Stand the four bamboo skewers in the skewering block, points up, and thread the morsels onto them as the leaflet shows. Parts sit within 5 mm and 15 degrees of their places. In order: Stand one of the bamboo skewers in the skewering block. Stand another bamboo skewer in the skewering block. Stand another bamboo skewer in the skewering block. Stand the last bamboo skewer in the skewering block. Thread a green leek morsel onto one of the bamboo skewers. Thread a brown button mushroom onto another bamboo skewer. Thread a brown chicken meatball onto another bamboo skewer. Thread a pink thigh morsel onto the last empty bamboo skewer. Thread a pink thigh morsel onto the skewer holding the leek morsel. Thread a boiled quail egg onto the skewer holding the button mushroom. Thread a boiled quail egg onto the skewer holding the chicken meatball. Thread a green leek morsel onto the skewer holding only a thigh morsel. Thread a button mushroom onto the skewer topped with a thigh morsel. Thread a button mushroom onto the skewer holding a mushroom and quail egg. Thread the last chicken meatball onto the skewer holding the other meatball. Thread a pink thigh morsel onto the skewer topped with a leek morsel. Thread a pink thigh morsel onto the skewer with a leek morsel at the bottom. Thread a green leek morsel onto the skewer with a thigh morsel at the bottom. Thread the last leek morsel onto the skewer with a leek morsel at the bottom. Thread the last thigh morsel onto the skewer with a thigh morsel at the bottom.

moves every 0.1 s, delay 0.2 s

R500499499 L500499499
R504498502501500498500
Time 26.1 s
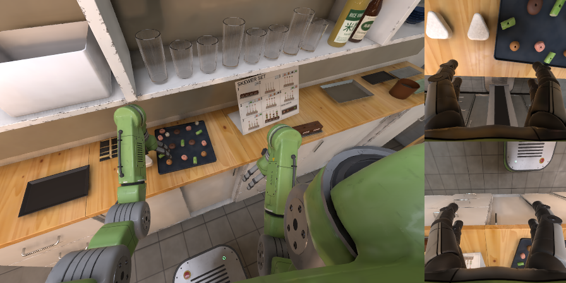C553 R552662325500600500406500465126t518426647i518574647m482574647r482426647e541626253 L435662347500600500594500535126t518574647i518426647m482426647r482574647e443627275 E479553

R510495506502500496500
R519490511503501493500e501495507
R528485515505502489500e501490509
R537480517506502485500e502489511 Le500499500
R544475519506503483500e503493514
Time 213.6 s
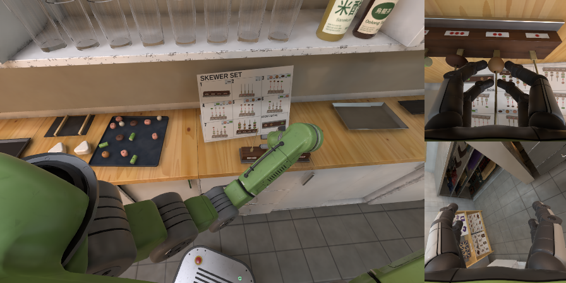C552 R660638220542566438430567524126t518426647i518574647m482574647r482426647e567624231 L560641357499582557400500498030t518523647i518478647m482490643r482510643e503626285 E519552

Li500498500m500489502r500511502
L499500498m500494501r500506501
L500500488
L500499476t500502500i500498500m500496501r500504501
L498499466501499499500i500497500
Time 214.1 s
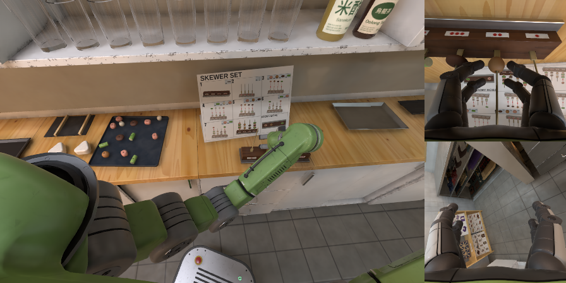C552 R660638220542566438430567524126t518426647i518574647m482574647r482426647e567624231 L560641356499582557400500498039t518528647i518473647m482474646r482526646e503626285 E519552

L492501462502497498500m500497500r500503500
L479504468504493496500
L466505480505489495500
L452506492507485494500
L443504500508481493500
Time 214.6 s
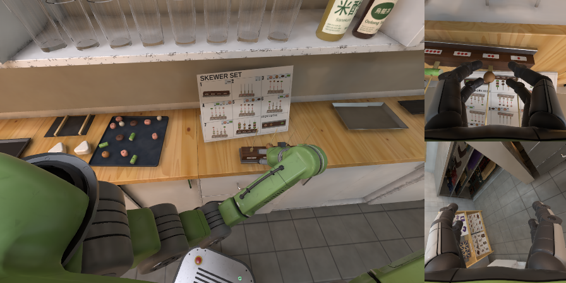C552 R660638220542566438430567524126t518426647i518574647m482574647r482426647e566624231 L555642341499579561400504492043t518529647i518470647m482470646r482530646e498632276 E519552

L438503506508478493500
L436502510508476493500
L436502515507476494500
L438501520507476495500
L439502525507476495500
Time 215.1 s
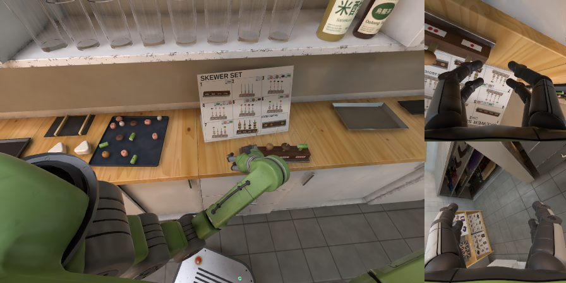C552 R660638220542566438430567524126t518426647i518574647m482574647r482426647e567624231 L525643342486572568411521460043t518529647i518470647m482470646r482530646e480641269 E519552

L440504529507477495500
L441506531506478494500
L443507533507479494500
L444507533507480494500
L444507534507481494500
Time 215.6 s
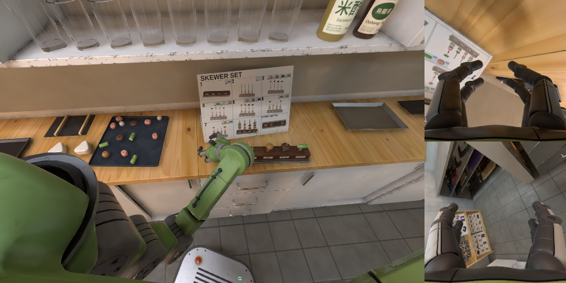C552 R660638220542566438430567524126t518426647i518574647m482574647r482426647e567624231 L494645357466567566436535431043t518529647i518470647m482470646r482530646e470644269 E519552

L444507535506481493500
L445507536505481493500
L445504535502480493500
L445500532499479494500
L448490522493479495500
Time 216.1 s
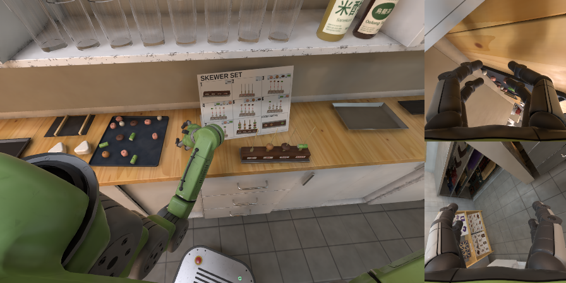C552 R660638220542566438430567524126t518426647i518574647m482574647r482426647e567624231 L466649375452566557467547418043t518530647i518470647m482470646r482530646e467643275 E519552

L451483510487479497500
L455484496481479497500
L461490486478480496500
L472495486482484496500
L482499490487489497500
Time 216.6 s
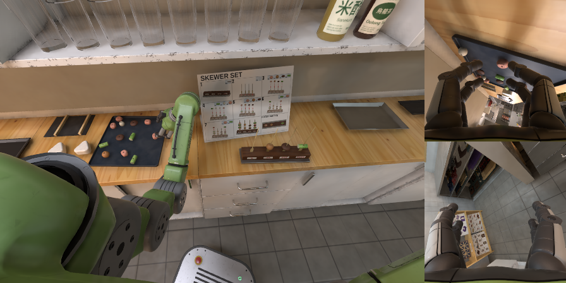C552 R660638220542566438430568524126t518426647i518574647m482574647r482426647e567624230 L441645379441578521504529404044t518530647i518470647m482470646r482530646e466634298 E519552

L487501491489492498500
L488501489490494499500
L489501489492495499500
L491501490493495499500
L494501493495496499500
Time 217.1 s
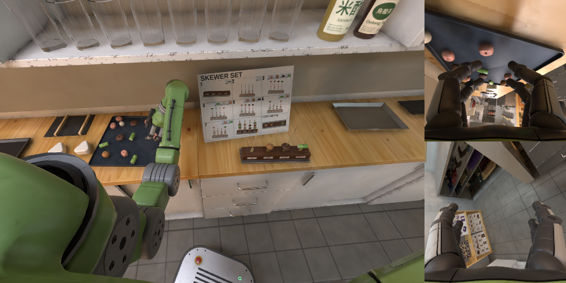C552 R660638220542566438430568524126t518426647i518574647m482574647r482426647e567624230 L432645373443582493521506403044t518530647i518470647m482470646r482530646e462621305 E519552

L496500496
hold
L499499499
hold
hold
hold
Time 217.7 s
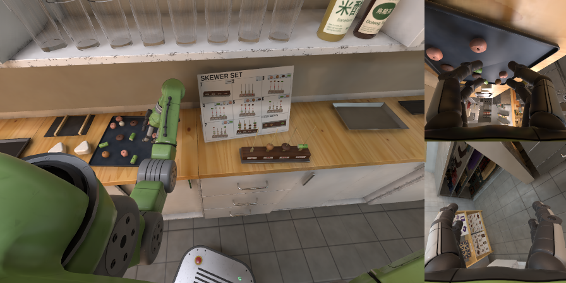C552 R660638220542566438430568524126t518426647i518574647m482574647r482426647e567624230 L430646371444582486526501403044t518530647i518470647m482470646r482530646e460615305 E519552

hold
L501499499
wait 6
L498503506500499500500e500495507
L497507513499498500500e499492513
Re500499500 L496513517500497500500e499495518
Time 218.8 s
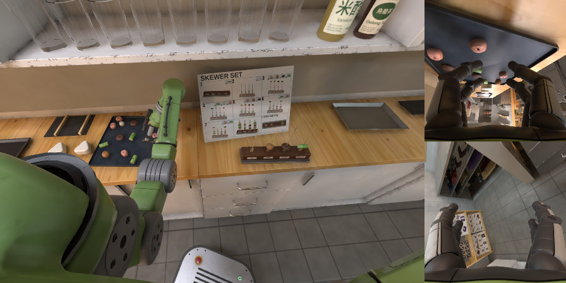C552 R660638220542566438430568524126t518426647i518574647m482574647r482426647e567624230 L430646371444582486526501403044t518530647i518470647m482470646r482530646e460615305 E519552

Re500498500 L496517517500497499500e498499518
L497517513
L498514507t500497500i500503500m500502500r500498500
L499510501t500491500i500509500m500508500r500492500
L500506499t500487500i500512500m500512500r500488500
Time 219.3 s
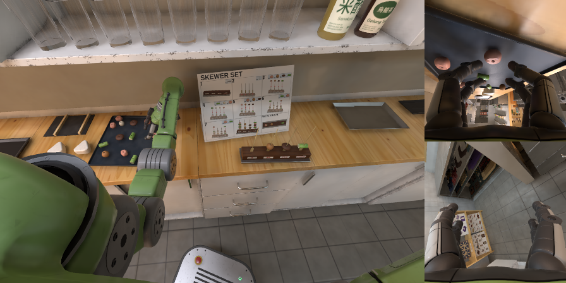C553 R660637220542566438430568524126t518426647i518574647m482574647r482426647e567623230 L429652378445582482530499405044t518530647i518470647m482470646r482530646e460612313 E519552

L500503499t500488500i500512500m500512500r500488500
Lt500499500i500502500m500506500r500495500
Li500500499m500505500r500495500
Lt500494498i500506498m500502499r500497499
Lt500489497i500511497m500507497r500493497
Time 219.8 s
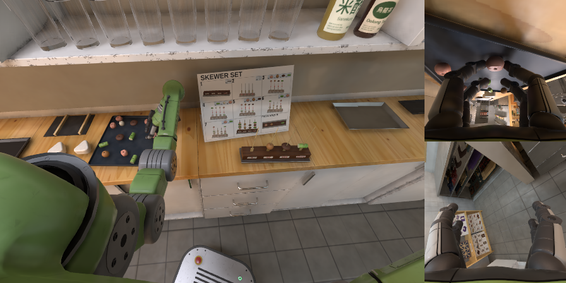C552 R660637220542566438430568524126t518426647i518574647m482574647r482426647e567623231 L429655379445582483530500405027t518520648i518477648m482482647r482518647e460614314 E519552

Lt500486495i500516495m500511495r500489495
Lt500487496i500517495
Lt500488496m500506498r500494498
L500499499
L500488499500501500500
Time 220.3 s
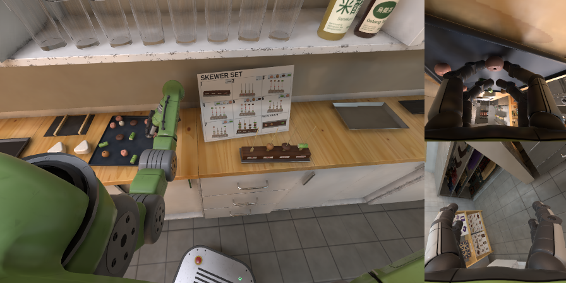C552 R660637220542566438430568524126t518426647i518574647m482574647r482426647e567623230 L429655379445582483530500405025t518518647i518477647m482492642r482508642e460614314 E519552

L502477499500503500500
L513471496500507500500t500490497i500515496m500499501r500501501
L527472492499513500500t500491497i500514496m500498501r500502501
Re500501500 L542473488499520501500t500490497i500515496m500499500r500501500e518491474
L552474485500526501500t500489496i500517495m500502499r500498499
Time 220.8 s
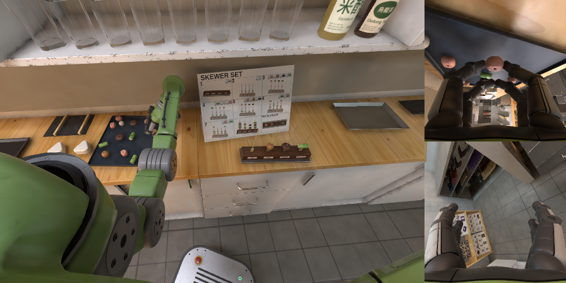C553 R660637220542566438430568524126t518426647i518574647m482574647r482426647e567623230 L431648379445582486525500403025t518518647i518477647m482493643r482507643e461611312 E519552

L558475483500529500500
L560476483499530500500
L560475484499530500500t500488496
L560476484499530500500
L559476485499530500500
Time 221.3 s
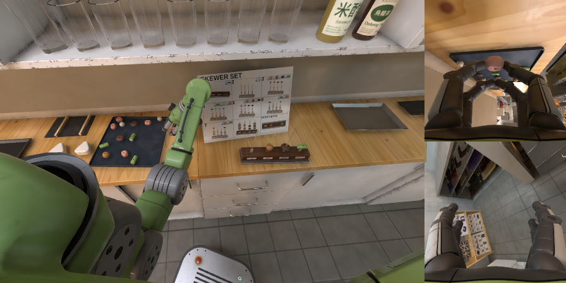C552 R660639220542566438430568524126t518426647i518574647m482574647r482426647e567625231 L457636373444582512479500402025t518519647i518477647m482493643r482507643e470611296 E519552

L559475485499530500500
L559474486499530500500
L559474487499530499500
L559473488500530499500
L558474489500530499500
